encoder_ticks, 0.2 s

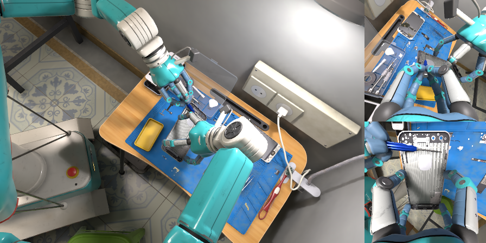R joints 105 52 -72 71 125 -90 134, 571 -142 130, -39 41 -82, -12 -91 -40, 96, tips 0 -55 124, 53 0 124, 0 54 123, -56 0 124. L joints 88 30 -42 98 -122 74 4, 599 -50 164, 37 -59 -72, 21 -70 68, 3, tips 0 8 122, 8 0 123, 0 -8 123, -9 0 123. Torso joints 43. Base. Camera 474 -329 785, 15 33 -93, 95 -30 5
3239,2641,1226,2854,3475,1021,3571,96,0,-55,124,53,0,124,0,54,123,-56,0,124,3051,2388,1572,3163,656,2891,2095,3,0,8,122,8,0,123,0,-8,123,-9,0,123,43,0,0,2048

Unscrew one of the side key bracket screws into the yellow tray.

3239,2640,1226,2854,3475,1021,3571,81,0,-39,124,26,0,121,0,25,120,-27,0,122,3089,2425,1510,3167,680,2845,1810,0,0,-3,116,-8,3,113,0,9,113,7,3,113,43,0,0,2048
